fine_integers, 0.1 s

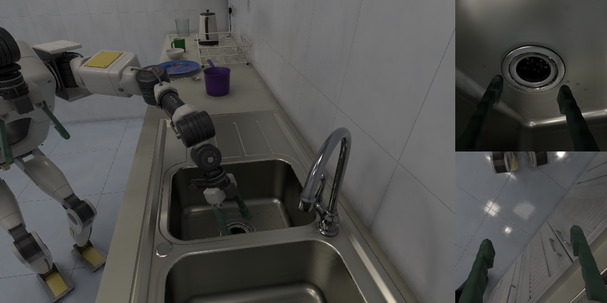R 455 18 981, -9 1 -100, 0 100 1, 124. L 895 304 701, 41 4 -91, -9 100 0, 90. Camera 1213 -142 1356, -51 65 -57, 79 61 -2
45507,1763,98124,-7,-30519,-88,12400,89474,30362,70141,-1178,27130,257,9050

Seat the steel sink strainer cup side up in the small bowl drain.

45486,1761,98137,-8,-30524,-89,12400,89479,30351,74241,-1182,27144,246,9350
